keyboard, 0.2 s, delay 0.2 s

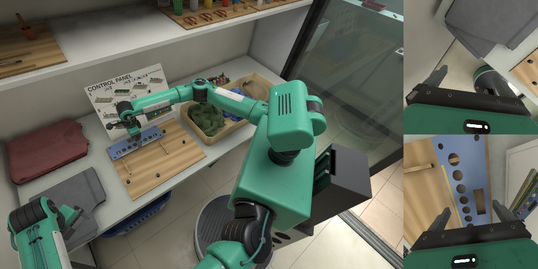R -301 851 625, 0 100 0, -59 0 81, 103. L -379 732 139, -1 100 0, 41 0 91, 110. Base. Camera 1752, 5 78 62, 100 -6 0

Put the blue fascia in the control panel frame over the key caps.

R> d1 f6
